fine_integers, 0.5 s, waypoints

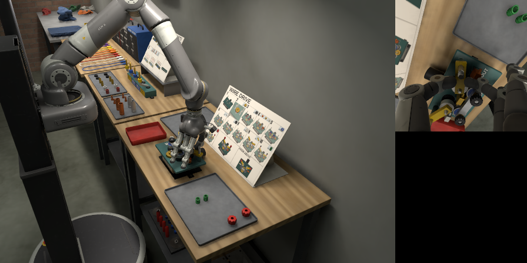R 493 -261 101, -1 0 -100, -91 -42 1, 14, tips 0 -21 159, 30 104 173, 0 16 160, -30 100 174. Base. Camera -6 -1231 863, 40 75 -52, 89 -47 1
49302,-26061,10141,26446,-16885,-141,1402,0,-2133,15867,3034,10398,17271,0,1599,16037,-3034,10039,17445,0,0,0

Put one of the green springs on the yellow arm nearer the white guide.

47898,-27053,12457,27400,-15270,-134,2451,0,-2555,15857,3034,11655,16452,0,2258,16031,-3034,11443,16517,2,-6,2
